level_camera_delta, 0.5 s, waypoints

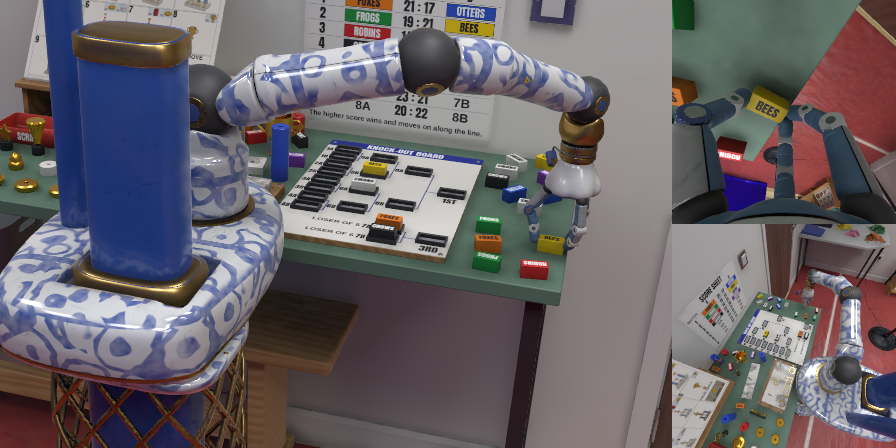R 423 738 1536, 0 100 0, 96 0 -29, 31, tips 0 -49 147, 8 7 146, -8 7 146. Base. Camera 764, 2 43 90, 100 -4 0

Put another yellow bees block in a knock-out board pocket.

R472472522500500500485t500510499i500495499m500495499 B500500500
